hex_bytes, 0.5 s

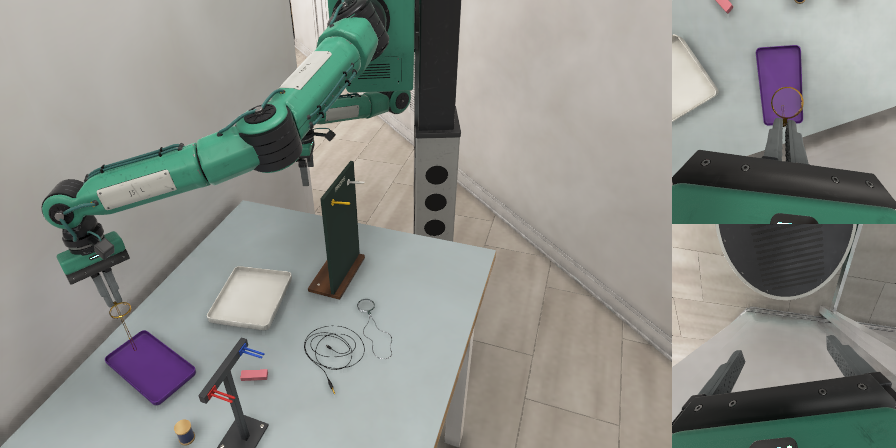R -162 915 1542, 0 100 0, -9 0 -100, 110. L -489 704 760, 10 99 -12, -80 0 -59, 5. Base. Camera 1684, -4 59 81, 100 8 0

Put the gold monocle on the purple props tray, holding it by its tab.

8008008008008008000007EC7D3B318017D9800FFF800800800
